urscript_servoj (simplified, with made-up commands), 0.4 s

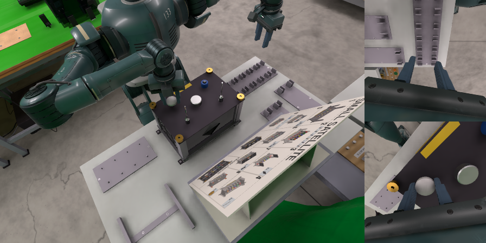R joints 109 33 -93 127 -73 86 123, 313 -82 207, 0 0 -100, 52 86 0, 38. L joints 109 84 -87 125 -76 106 -60, 320 352 237, 0 0 -100, -97 23 0, 42. Torso joints 365. Base. Camera 731 -255 763, -49 23 -84, 57 81 -11
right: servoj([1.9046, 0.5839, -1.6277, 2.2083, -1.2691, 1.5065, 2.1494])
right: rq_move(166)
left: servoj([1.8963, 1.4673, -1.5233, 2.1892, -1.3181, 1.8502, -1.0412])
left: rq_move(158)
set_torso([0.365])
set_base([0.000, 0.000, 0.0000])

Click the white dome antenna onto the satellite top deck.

right: servoj([1.8871, 0.5818, -1.6423, 2.2152, -1.2968, 1.4932, 2.1562])
right: rq_move(255)
